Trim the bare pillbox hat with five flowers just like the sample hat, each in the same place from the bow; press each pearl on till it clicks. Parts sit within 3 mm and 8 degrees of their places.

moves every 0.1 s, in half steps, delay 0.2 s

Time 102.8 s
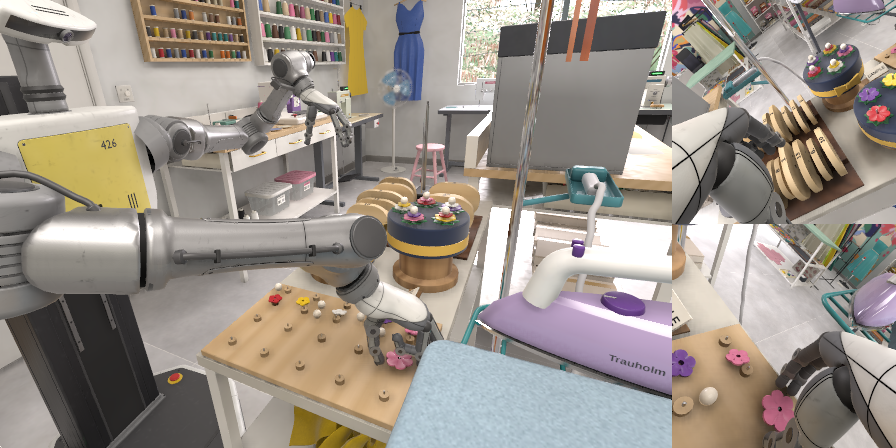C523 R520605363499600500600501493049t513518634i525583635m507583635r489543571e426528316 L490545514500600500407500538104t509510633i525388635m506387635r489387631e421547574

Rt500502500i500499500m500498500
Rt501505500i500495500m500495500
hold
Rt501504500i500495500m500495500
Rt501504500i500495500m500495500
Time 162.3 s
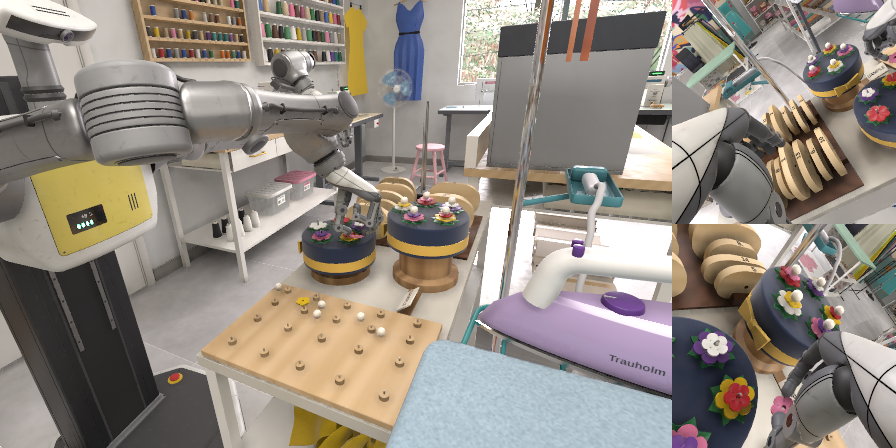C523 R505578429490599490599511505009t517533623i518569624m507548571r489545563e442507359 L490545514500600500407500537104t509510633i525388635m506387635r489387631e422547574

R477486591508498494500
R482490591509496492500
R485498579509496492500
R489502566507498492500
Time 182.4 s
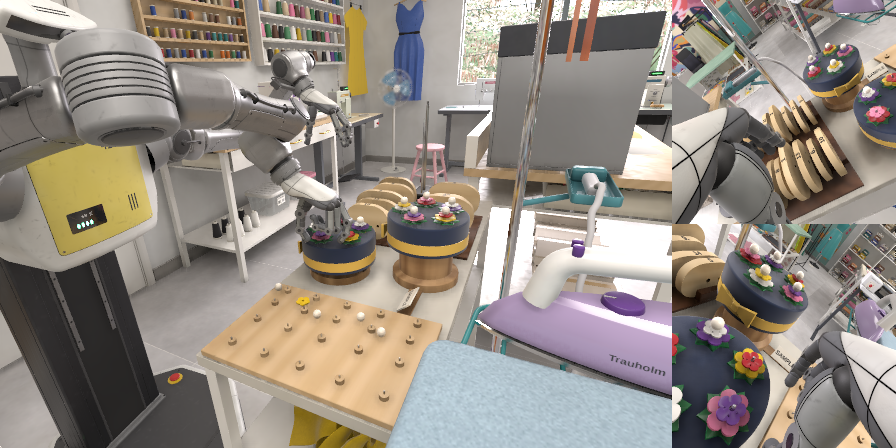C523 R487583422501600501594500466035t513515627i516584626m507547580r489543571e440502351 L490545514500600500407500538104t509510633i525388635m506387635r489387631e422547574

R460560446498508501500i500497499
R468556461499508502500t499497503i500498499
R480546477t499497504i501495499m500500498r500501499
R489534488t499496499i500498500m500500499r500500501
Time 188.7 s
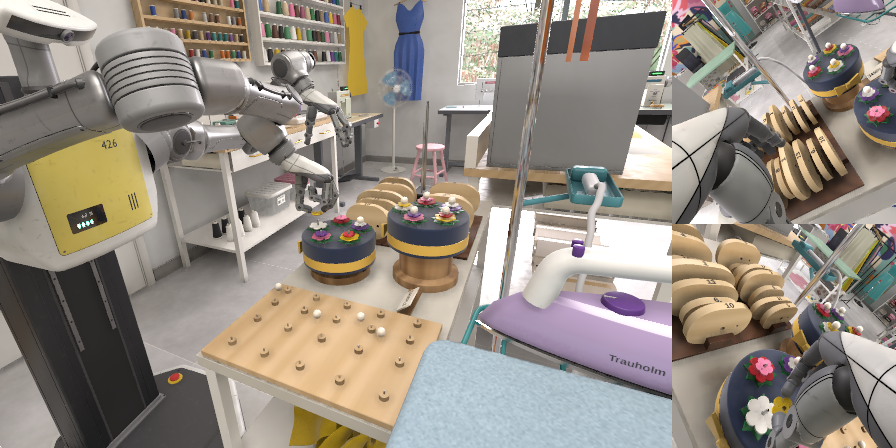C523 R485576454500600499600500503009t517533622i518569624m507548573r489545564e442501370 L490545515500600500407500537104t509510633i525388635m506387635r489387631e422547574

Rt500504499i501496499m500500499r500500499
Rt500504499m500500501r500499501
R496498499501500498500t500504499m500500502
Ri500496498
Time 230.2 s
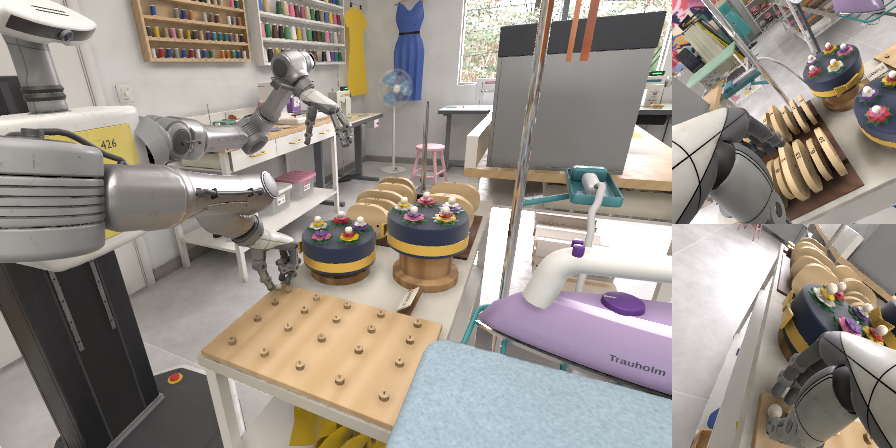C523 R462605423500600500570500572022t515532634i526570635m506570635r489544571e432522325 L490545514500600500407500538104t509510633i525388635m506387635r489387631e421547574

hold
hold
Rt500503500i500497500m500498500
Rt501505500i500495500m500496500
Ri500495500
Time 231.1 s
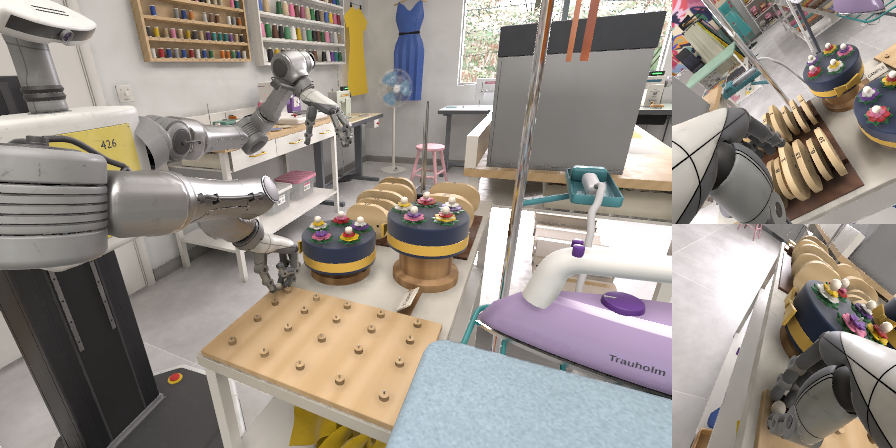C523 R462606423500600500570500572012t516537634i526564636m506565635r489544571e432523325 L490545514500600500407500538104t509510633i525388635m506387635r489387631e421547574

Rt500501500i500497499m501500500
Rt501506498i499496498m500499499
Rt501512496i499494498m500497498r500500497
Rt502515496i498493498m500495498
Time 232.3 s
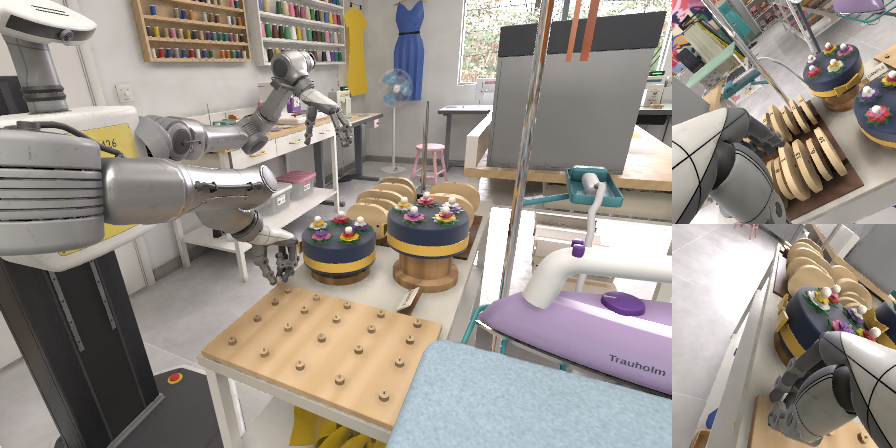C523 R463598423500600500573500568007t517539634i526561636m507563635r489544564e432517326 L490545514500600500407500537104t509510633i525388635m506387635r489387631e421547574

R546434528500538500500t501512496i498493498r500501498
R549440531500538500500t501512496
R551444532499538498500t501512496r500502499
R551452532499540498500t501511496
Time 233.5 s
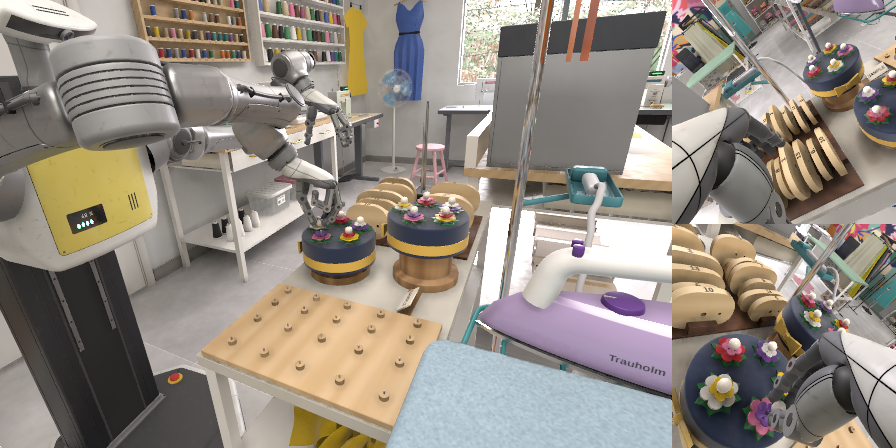C523 R487575438499600500600501506007t517539634i526561636m507563635r489547560e440503354 L490545514500600500407500537104t509510633i525388635m506387635r489387631e422547574

hold
hold
hold
R496500499
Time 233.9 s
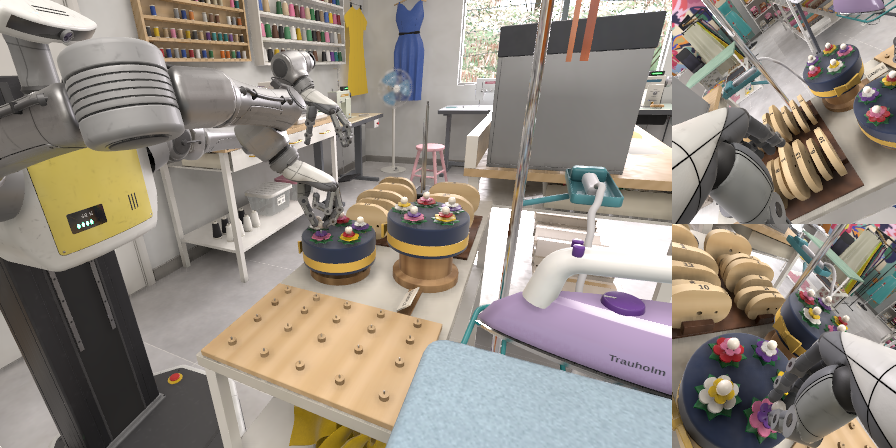C523 R487576438500600500600500505007t517539634i526561636m507563635r489547560e441503354 L490545514500600500407500538104t509510633i525388635m506387635r489387631e422547574

R494502500
R494504500
R496506499
R498506499
R498506499
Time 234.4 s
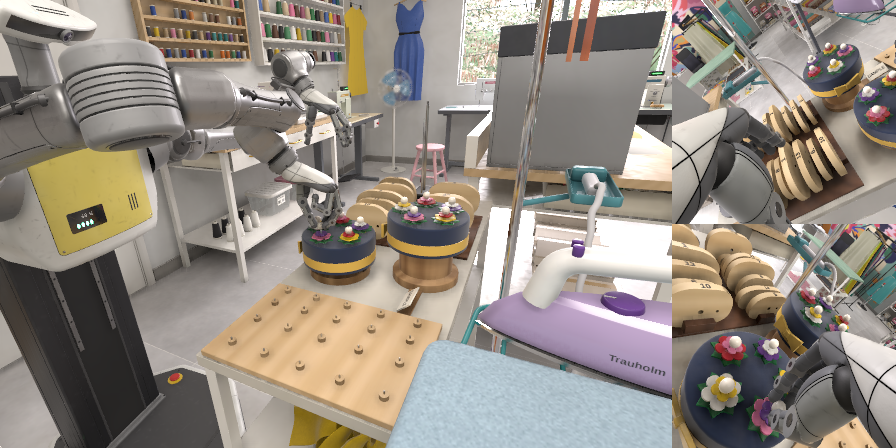C523 R487577438500600500600500505007t517539634i526561636m507563635r489547560e441504354 L490545514500600500407500537104t509510633i525388635m506387635r489387631e422547574

R496506499
R496506499
R496504499
R498502499
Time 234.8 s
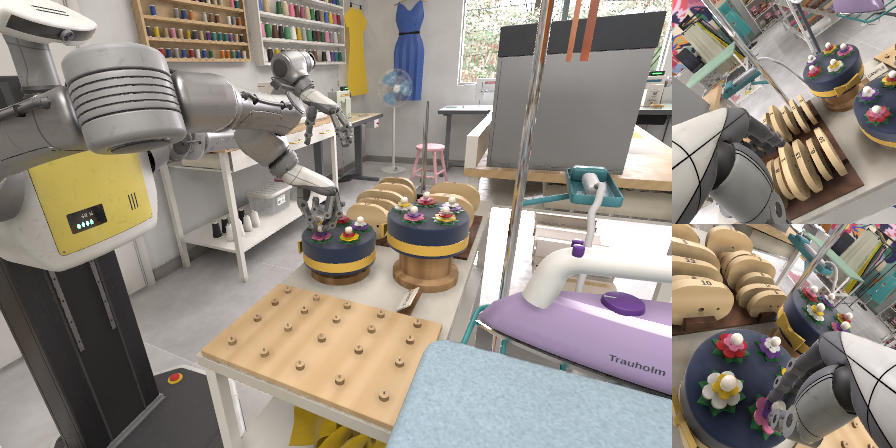C523 R487579438500600500600500505007t517539634i526561636m507563635r489547560e441504355 L490545514500600500407500537104t509510633i525388635m506387635r489387631e422547574

hold
hold
Rt501509498i498495498m500496498
Rt500503499i499498499m500499499
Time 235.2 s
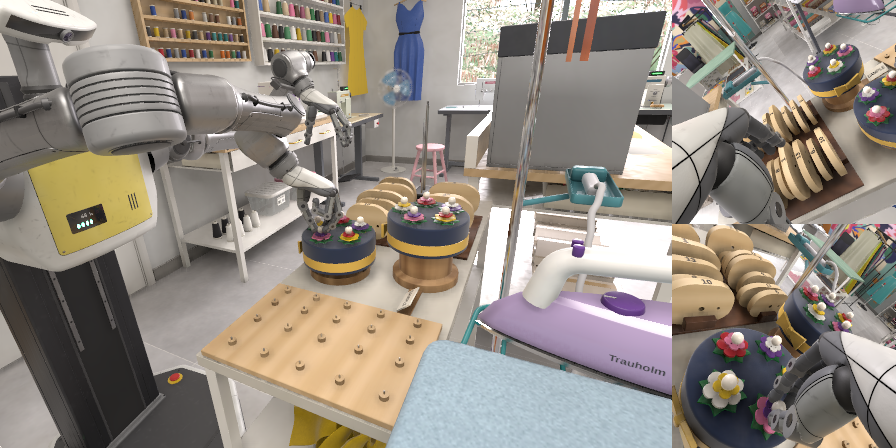C523 R487579438500600500600500505007t517539634i526561636m507563635r489547560e441505355 L490545514500600500407500538104t509510633i525388635m506387635r489387631e422547574

Rt500499500i500501500m500501500
hold
Ri500501500m500501500
Rt500500499i500501500m500501500
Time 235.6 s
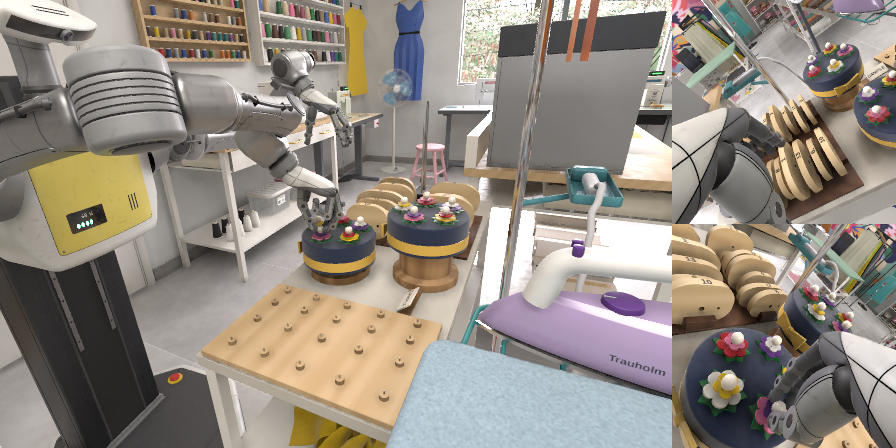C523 R487579438500600500600500505010t516537634i526562636m507564635r489547560e441505355 L490545514500600500407500537104t509510633i525388635m506387635r489387631e422547574

Rt500497500i500503500m500504500
Rt499496500i500505500m500505500
hold
Ri500504499m500501500r500498505
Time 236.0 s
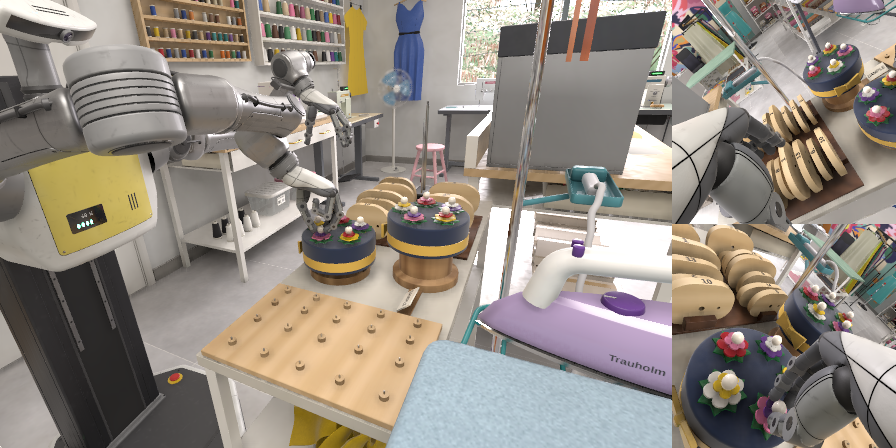C523 R487579438500600500600500505015t516535634i526565636m507567635r489547560e441505355 L490545514500600500407500537104t509510633i525388635m506387635r489387631e422547574

R496496499i500502500m500500501r500499505
R493484496r500499506
R490472493i499500500r500499505
R483472489r500499505
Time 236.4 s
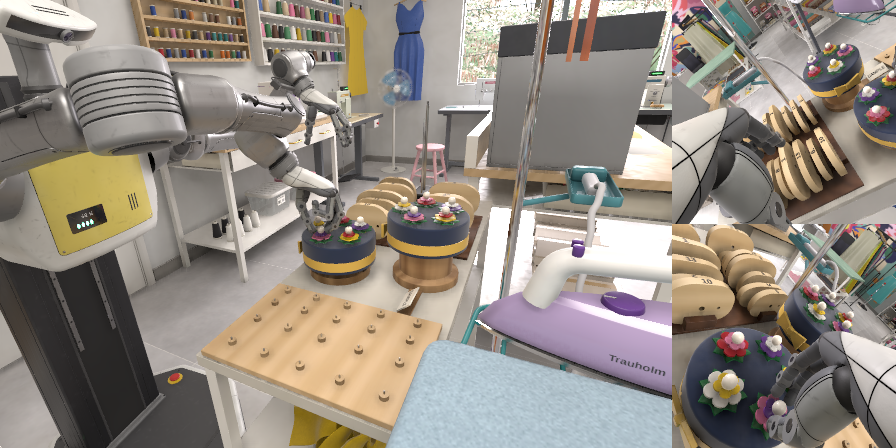C523 R487578438500600500600500505020t516533634i526569636m507569635r489546565e441504354 L490545514500600500407500537104t509510633i525388635m506387635r489387631e422547574

R478480483r500498504
R483494489
R492504493
R496510499
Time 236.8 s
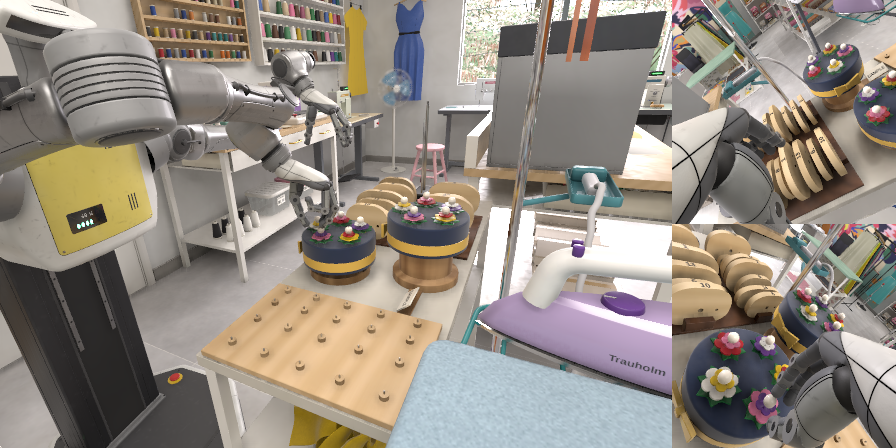C523 R483574436500600500600500505020t516533634i525569635m507569636r489544571e439501351 L490545514500600500407500538104t509510633i525388635m506387635r489387631e422547574

R498510499
R496510499
R496512499i501501501
R496512499
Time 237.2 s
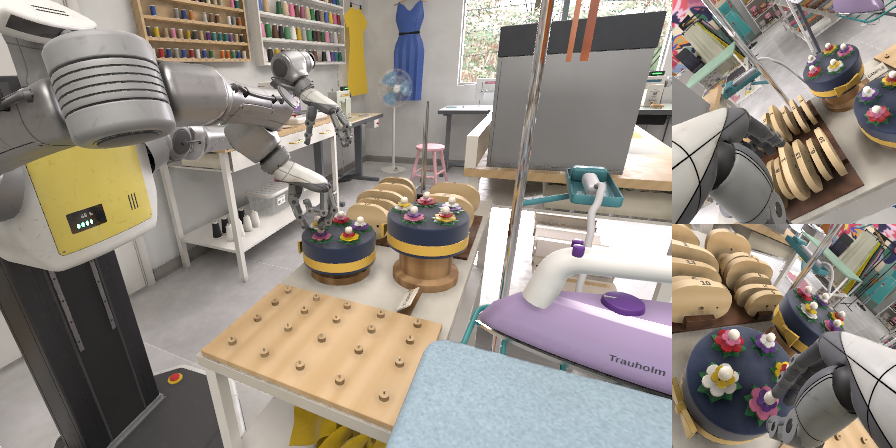C523 R483576436500600500600500505019t516533634i525568635m507569636r489543571e440502351 L490545514500600500407500538104t509510633i525388635m506387635r489387631e421547574

R496510499
R496500499i501502501
R496490501
R496490501
R496492499
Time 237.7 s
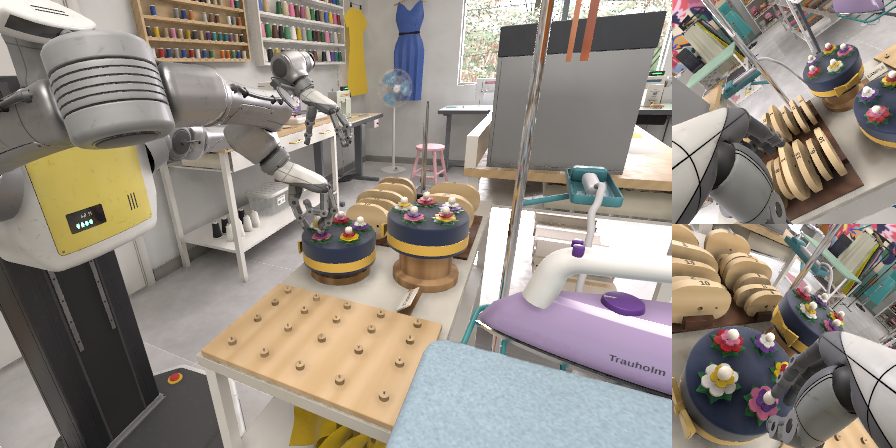C523 R483575435500600500600500505019t516533634i526568635m507569636r489543571e439502351 L490545514500600500407500538104t509510633i525388635m506387635r489387631e422547574

Ri499500500
hold
R498496499t500498501i500501500m500502500
R498490499t499495501i500504500m500504500
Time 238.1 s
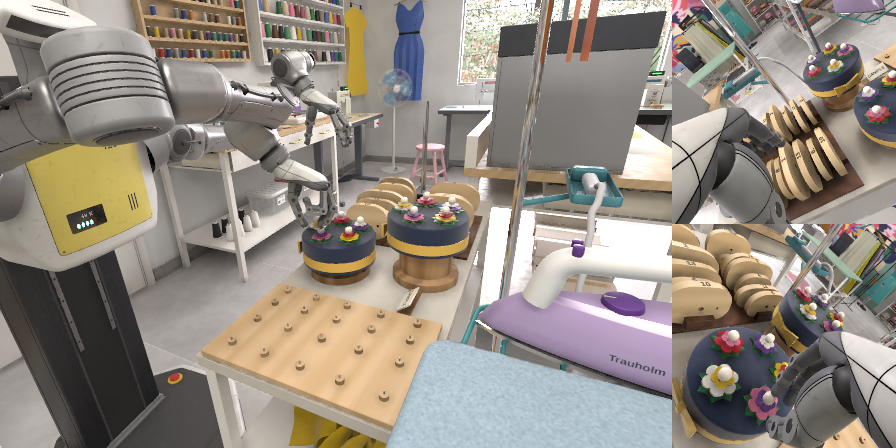C523 R483574436500600500600500505020t516533634i526569636m507569636r489543571e439501351 L490545514500600500407500537104t509510633i525388635m506387635r489387631e422547574

R498480499
R495464496
R492450493
R480440482
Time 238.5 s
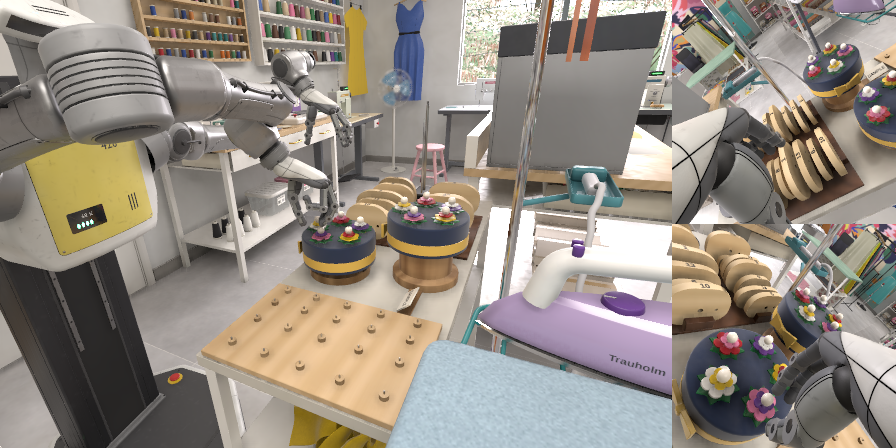C523 R483572436500600500600500505028t515529635i526573636m507572636r489543571e439499351 L490545514500600500407500538104t509510633i525388635m506387635r489387631e422547574

R470436468
R459436455
R451440446
R451454448
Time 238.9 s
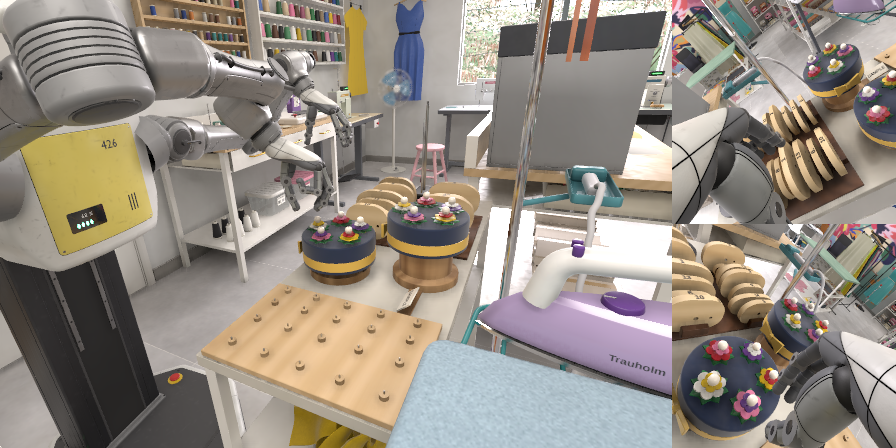C523 R479560431500600500600500505029t515528635i526573636m507573636r489543571e434491344 L490545514500600500407500538104t509510633i525388635m506387635r489387631e421547574

R455468453
R465486463
R476500474
R487508488
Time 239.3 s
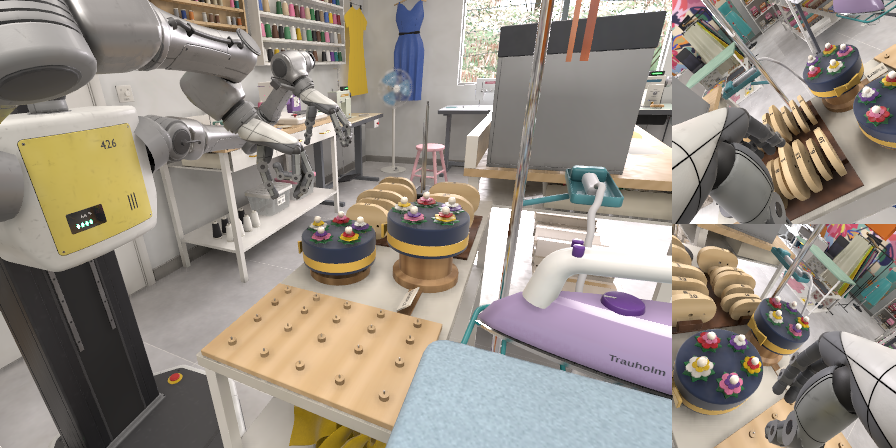C523 R470552421500600500600500505029t515528635i526573636m507573636r489543571e427487334 L490545514500600500407500538104t509510633i525388635m506387635r489387631e421547574

R495506496
R496504499
hold
hold
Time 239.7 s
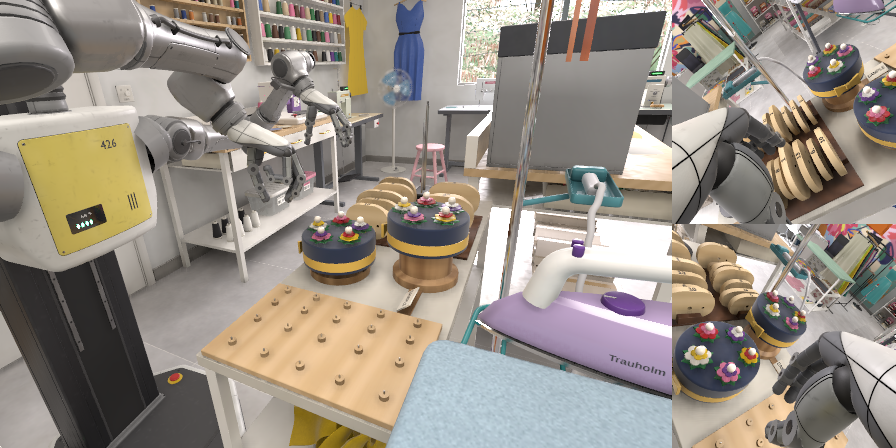C523 R468553419500600500600500505029t515528635i526573636m507573636r489543571e427487333 L490545514500600500407500537104t509510633i525388635m506387635r489387631e421547574

hold
R498498499
hold
hold
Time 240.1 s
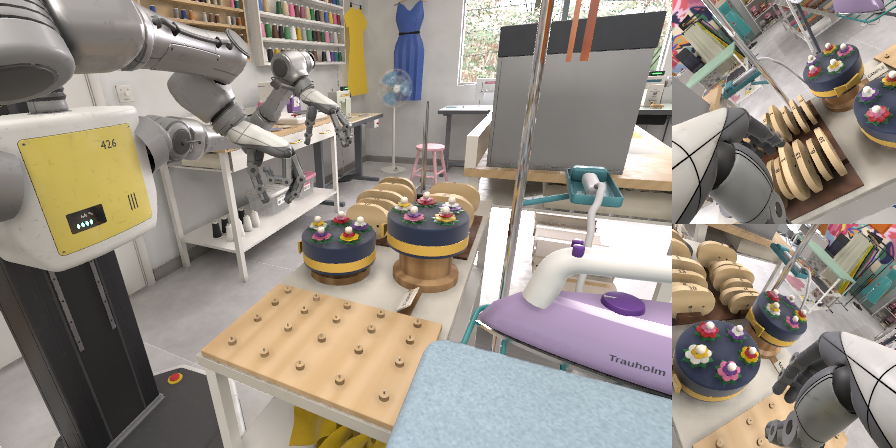C523 R468553419500600500600500505029t515528635i526573636m507573636r489543571e427487332 L490545514500600500407500538104t509510633i525388635m506387635r489387631e421547574

hold
hold
hold
hold
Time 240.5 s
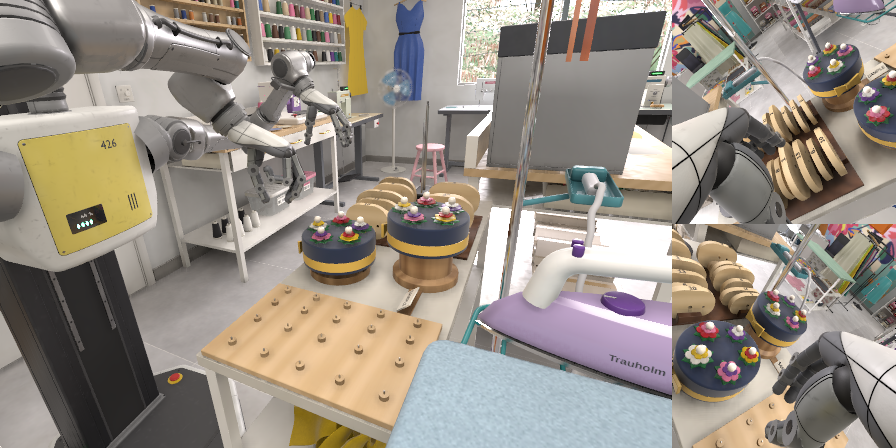C523 R468553419500600500600500505029t515528635i526573636m507573636r489543571e427487333 L490545514500600500407500538104t509510633i525388635m506387635r489387631e421547574

done
